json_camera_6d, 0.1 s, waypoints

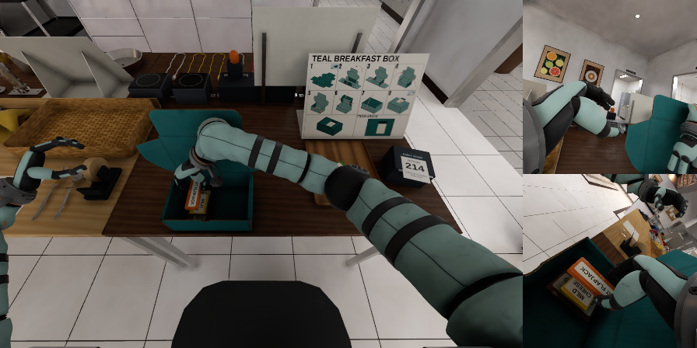R -190 37 546, 0 58 82, -100 1 0, 29, tips 13 19 105, 17 59 106, 3 60 105. L -412 -39 432, 91 -18 37, 20 98 -1, 37, tips 13 -14 104, 18 -64 105, 4 -64 105. Base. Head 0 47. Camera 1351, 0 -57 -82
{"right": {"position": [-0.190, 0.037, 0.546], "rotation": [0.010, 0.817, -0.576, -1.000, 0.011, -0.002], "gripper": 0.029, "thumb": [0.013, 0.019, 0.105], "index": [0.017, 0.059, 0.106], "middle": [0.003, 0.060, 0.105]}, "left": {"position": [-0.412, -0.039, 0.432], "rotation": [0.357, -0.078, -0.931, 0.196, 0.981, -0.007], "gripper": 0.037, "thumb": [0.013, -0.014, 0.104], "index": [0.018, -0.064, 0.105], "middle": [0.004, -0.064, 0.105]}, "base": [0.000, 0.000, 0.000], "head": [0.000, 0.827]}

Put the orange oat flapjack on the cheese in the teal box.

{"right": {"position": [-0.196, 0.049, 0.564], "rotation": [-0.034, 0.819, -0.572, -0.999, -0.032, 0.014], "gripper": 0.014, "thumb": [0.015, 0.040, 0.099], "index": [0.017, 0.045, 0.102], "middle": [0.003, 0.054, 0.103]}, "left": {"position": [-0.411, -0.039, 0.431], "rotation": [0.356, -0.074, -0.932, 0.187, 0.982, -0.006], "gripper": 0.037, "thumb": [0.013, -0.014, 0.104], "index": [0.018, -0.064, 0.105], "middle": [0.004, -0.064, 0.105]}, "base": [0.000, -0.001, 0.000], "head": [0.000, 0.827]}
